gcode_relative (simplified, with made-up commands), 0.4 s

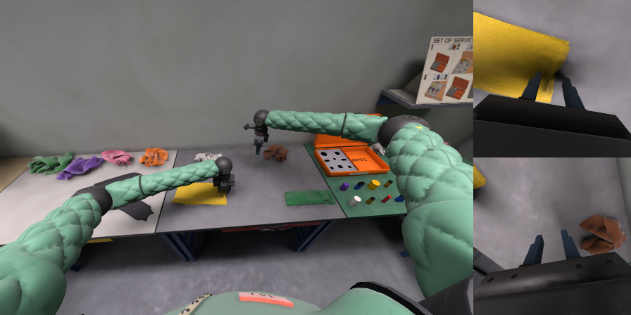R 827 -196 962, 0 0 -100, 94 -35 0, 35. L 655 15 825, 0 3 -100, -4 -100 -3, 42. Base. Head -5 44. Camera 148 -9 1581, 71 -6 -70, -9 -100 0

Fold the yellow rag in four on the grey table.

T2 G91 G1 X-0.3 Y-0.1 Z2.6
